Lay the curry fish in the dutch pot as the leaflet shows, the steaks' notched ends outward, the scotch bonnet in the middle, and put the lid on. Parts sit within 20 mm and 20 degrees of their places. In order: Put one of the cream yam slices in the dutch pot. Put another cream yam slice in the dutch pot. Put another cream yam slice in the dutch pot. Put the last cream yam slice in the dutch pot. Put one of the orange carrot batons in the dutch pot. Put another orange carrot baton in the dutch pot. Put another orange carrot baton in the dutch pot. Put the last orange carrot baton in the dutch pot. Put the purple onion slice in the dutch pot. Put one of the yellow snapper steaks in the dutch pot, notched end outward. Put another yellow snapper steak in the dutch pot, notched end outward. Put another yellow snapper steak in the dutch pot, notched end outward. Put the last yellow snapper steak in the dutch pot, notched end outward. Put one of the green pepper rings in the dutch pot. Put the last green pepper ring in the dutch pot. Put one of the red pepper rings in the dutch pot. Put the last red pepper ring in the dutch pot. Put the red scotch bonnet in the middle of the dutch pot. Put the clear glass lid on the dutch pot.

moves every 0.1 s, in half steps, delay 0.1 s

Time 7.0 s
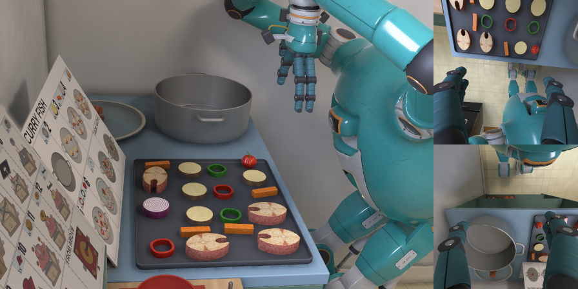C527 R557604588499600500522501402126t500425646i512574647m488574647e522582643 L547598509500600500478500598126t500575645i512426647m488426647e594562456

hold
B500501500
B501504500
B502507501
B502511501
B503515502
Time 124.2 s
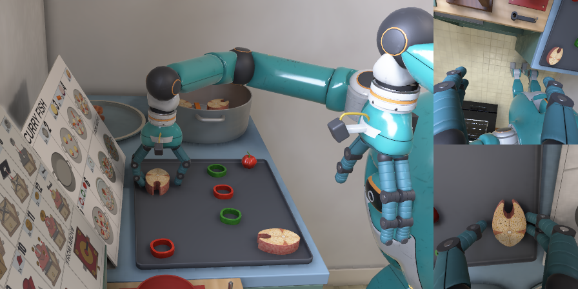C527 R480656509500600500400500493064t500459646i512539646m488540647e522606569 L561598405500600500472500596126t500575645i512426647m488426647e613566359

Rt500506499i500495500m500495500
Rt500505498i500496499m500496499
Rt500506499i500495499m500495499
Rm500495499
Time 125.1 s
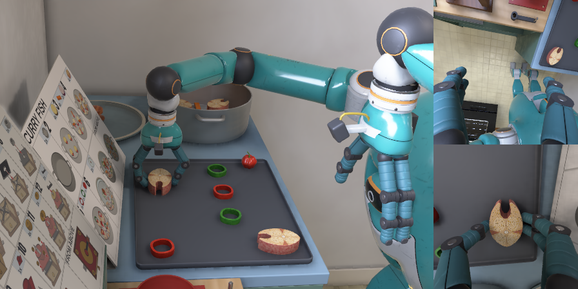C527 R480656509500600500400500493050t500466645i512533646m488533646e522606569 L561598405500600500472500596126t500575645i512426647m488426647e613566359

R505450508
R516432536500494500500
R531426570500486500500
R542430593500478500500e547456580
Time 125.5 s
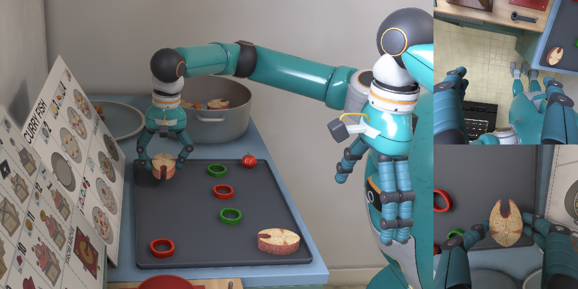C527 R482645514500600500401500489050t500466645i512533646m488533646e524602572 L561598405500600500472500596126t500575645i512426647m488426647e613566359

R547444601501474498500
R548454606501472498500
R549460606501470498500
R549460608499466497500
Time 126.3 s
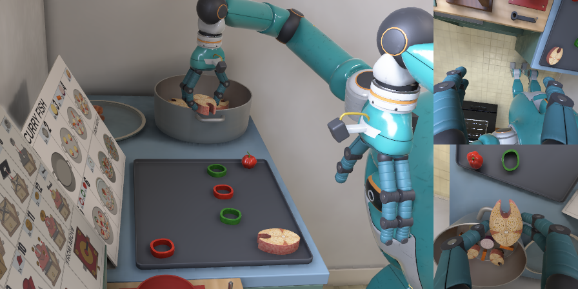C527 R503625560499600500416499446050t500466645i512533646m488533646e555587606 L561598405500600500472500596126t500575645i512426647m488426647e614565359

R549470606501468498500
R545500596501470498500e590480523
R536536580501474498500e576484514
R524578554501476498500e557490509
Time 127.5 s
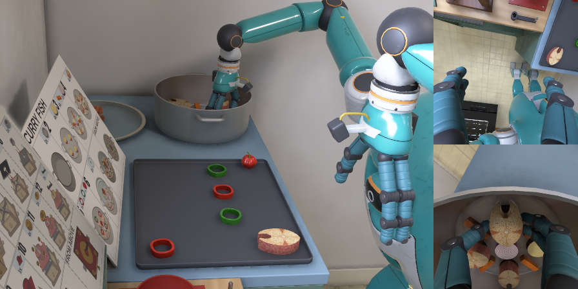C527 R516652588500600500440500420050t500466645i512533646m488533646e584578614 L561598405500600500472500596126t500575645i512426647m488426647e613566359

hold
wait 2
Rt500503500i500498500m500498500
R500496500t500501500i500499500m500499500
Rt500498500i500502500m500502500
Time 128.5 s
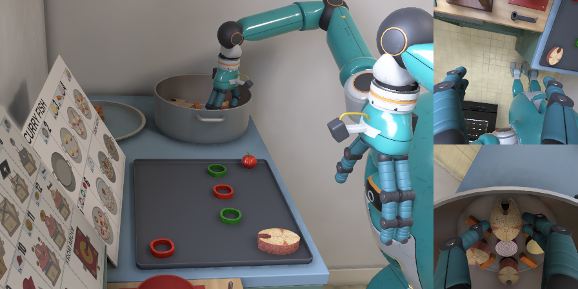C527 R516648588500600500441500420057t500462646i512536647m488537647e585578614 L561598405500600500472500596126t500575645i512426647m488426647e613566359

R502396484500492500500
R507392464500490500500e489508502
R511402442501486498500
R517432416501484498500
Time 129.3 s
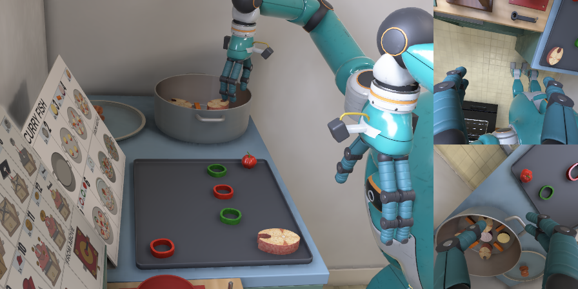C527 R523620560499600501458500409067t500457645i512542647m488542646e574580613 L561598405500600500472500596126t500575645i512426647m488426647e613565359

R526516381498480499500
R526518381498478499500
R526518381498478499500e394524434
R525516383500480500500e396520420
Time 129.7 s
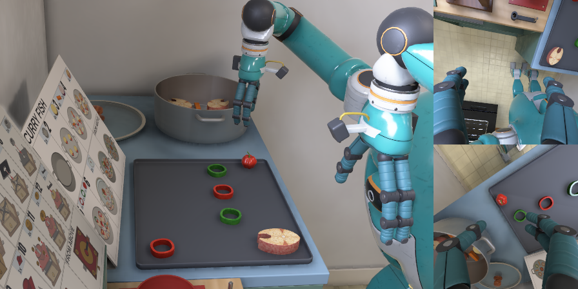C527 R529624535500600501473501404067t500457645i512542647m488542646e554586604 L561598405500600500472500596126t500575645i512426647m488426647e613565359

R528516382500478500500e401516407
R528516380498478499500e410512393
R528518380498480499500
R526518381498482499500e440496383
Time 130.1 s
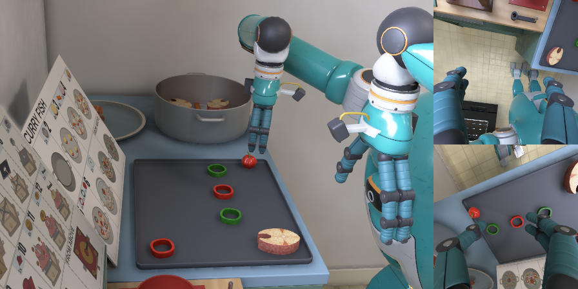C527 R535627509500600501488501401067t500457645i512542647m488542646e532589583 L561598405500600500472500596126t500575645i512426647m488426647e613566359

R525518383498482499500e457484383
R527520384499482502500e464490380
R527526384499484502500
R525536388498486499500
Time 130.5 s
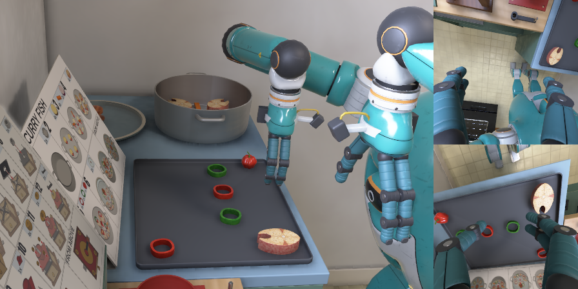C527 R541632484500600501502501400067t500457645i512542647m488542646e521588556 L561598405500600500472500596126t500575645i512426647m488426647e613565359

R524542396498488499500
R519546422497492501500
R512544451497496501500
R504536478
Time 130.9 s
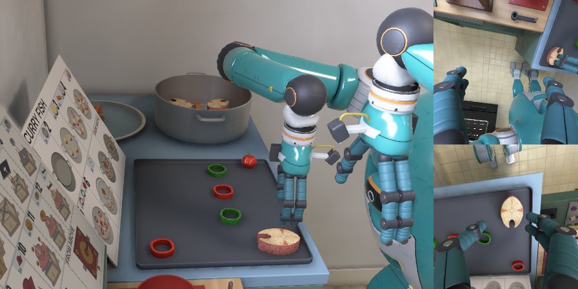C527 R546641464500600501509501400067t500457645i512542647m488542646e519592533 L561598405500600500472500596126t500575645i512426647m488426647e613565359

R501524492
R500512500
hold
hold
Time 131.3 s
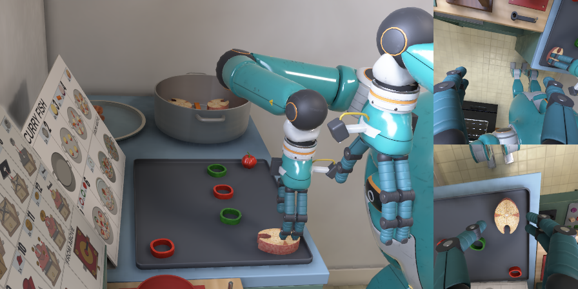C527 R546645462500600500509500400067t500457645i512542647m488542646e518596530 L561598405500600500472500596126t500575645i512426647m488426647e613565359

hold
R497512501500502500500t500502500i500498500m500498500
R497522501500506500500t500506500i500496500m500496500
R497526501t500502500i500499500m500499500
R500526500t500499500i500499500
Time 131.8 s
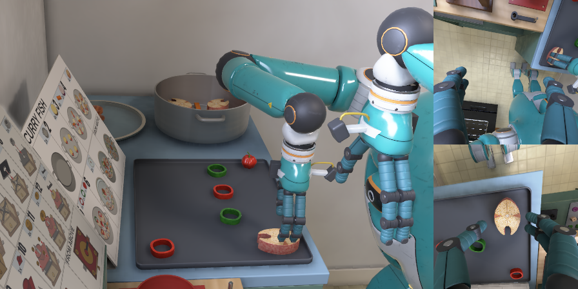C527 R546647462500600500507500400064t500459646i512541647m488540646e518597530 L561598405500600500472500596126t500575645i512426647m488426647e613565359

R500520500t500498500
R499514502
R500508504
R500504506
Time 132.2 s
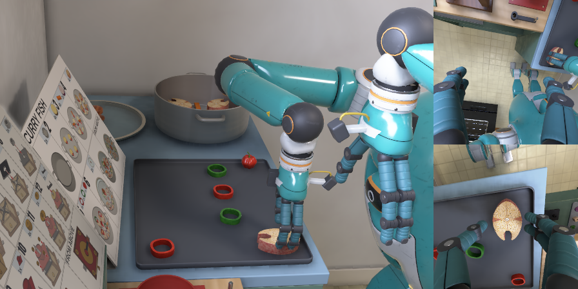C527 R546652462500600500506500400064t500459646i512540647m488540646e518600531 L561598405500600500472500596126t500575645i512426647m488426647e613565359

R498508506
R499514504
R501516503e499504502
R502514501m500499500e499500502
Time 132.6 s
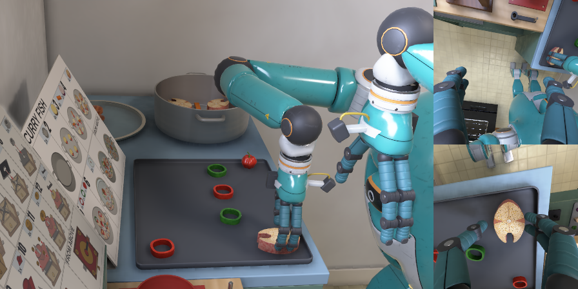C527 R546654463500600500506500400064t500459646i512540647m488541646e517601532 L561598405500600500472500596126t500575645i512426647m488426647e613565359

R500508500
hold
hold
Rt500504500i500496500m500496500
Rt500511500i500489500m500488500
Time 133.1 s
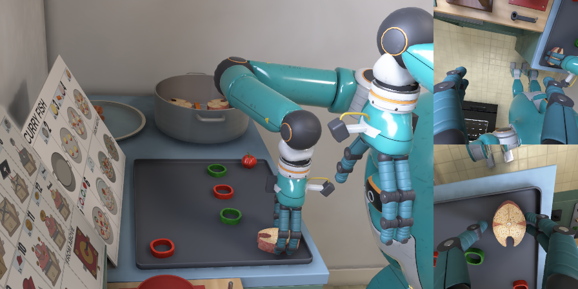C527 R546656463500600500506500400064t500459646i512540647m488541646e517601532 L561598405500600500472500596126t500575645i512426647m488426647e613566359

Rt500504500i500497500m500497500
Rt500506499i500495499m500495499
Rt500505499i500497499m500496499
Rt500506499i500495499m500495499
R500500500m500495500
Ri500496500
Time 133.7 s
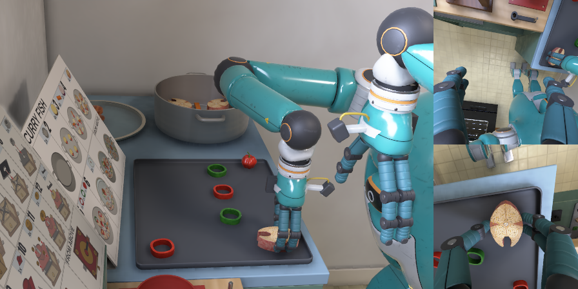C527 R546656463500600500506500400050t500467645i512532646m488534647e517601532 L561598405500600500472500596126t500575645i512426647m488426647e613566359

Rt500505499
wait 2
R499478502
R496454509
R483438534
R469430565500496500500
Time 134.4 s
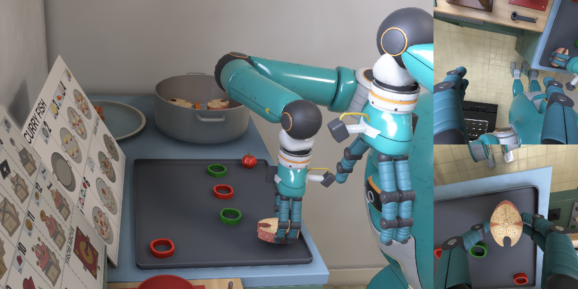C527 R545649465500600500507500400050t500467645i512532647m488534647e518598533 L561598405500600500472500596126t500575645i512426647m488426647e613566359

R458438587501490498500
R455452596501484498500
R454462600501480498500
R453466602501478498500
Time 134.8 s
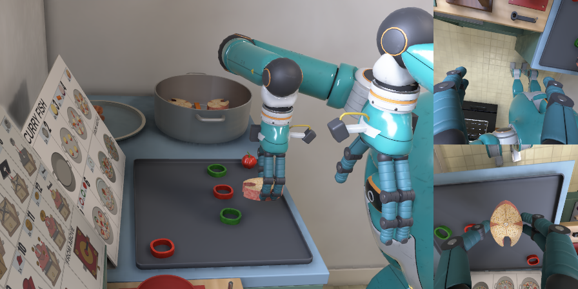C527 R536637484500600499515499401050t500467645i512532647m488534647e519593552 L561598405500600500472500596126t500575645i512426647m488426647e613566359

R453470602501476498500e539488605
R452472604502474501500
R452474604502474501500
R452474604503472499500
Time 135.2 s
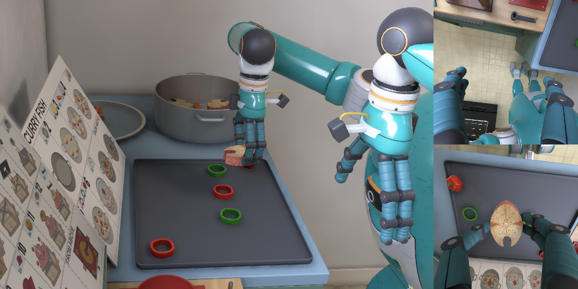C527 R525631506500600499533499406050t500467645i512532647m488534647e527591576 L561598405500600500472500596126t500575645i512426647m488426647e613566359

R452472604501470498500
R452474604501470498500
R452474604500470500500
R452474604502470501500
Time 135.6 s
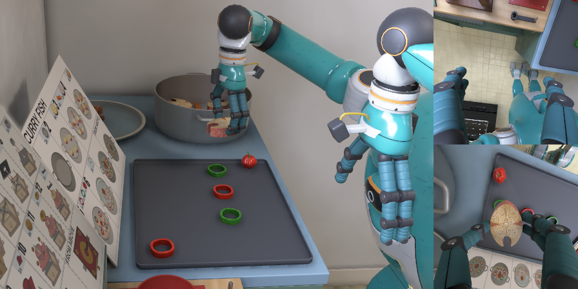C527 R514625529501600499553499415049t500467645i512532647m488534647e539590593 L561598405500600500472500596126t500575645i512426647m488426647e613566359

R452474604502472501500
R452474604503474499500
R453472602500474500500
R453472602500476500500e528490517
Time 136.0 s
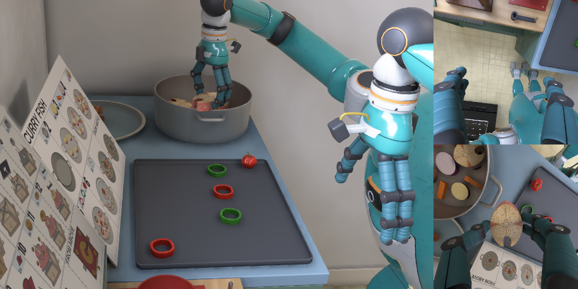C527 R503619552501600500569499428049t500467645i512532647m488534647e549588602 L561598405500600500472500596126t500575645i512426647m488426647e613566359

R452474604502478501500e516490508
R454476600502482501500e506494502
R456490593502486501500
R462508584502492501500
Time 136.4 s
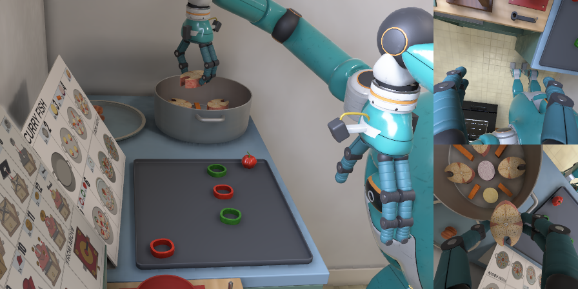C527 R493614574500600499579499439049t500467645i512532647m488534647e553587604 L561598405500600500472500596126t500575645i512426647m488426647e613566359

R474552557502496501500
R486592531
R492612514
R497612507
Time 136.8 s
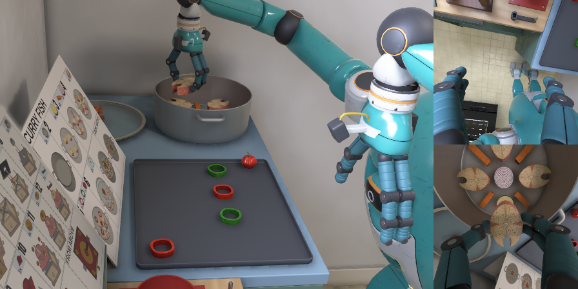C527 R488627585500600500581500441049t500467645i512532647m488534647e556588606 L561598405500600500472500596126t500575645i512426647m488426647e613566359

R499598502
R500578500
R502554501
R502538501
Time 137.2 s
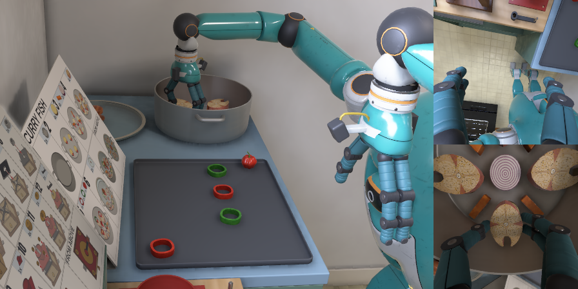C527 R487647585500600500581500441049t500467645i512532647m488534647e558590608 L561598405500600500472500596126t500575645i512426647m488426647e613566359

R500524500
R500514500
R500506500
hold
